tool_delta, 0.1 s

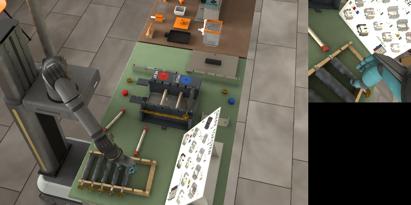R -163 1381 785, -21 98 5, 96 21 -19, 31, tips 12 18 104, 17 62 106, 3 62 105. Base. Camera 1458, -2 77 64, 100 3 0

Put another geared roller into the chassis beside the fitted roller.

R499502514500500500501t500500500i500500500m500500500
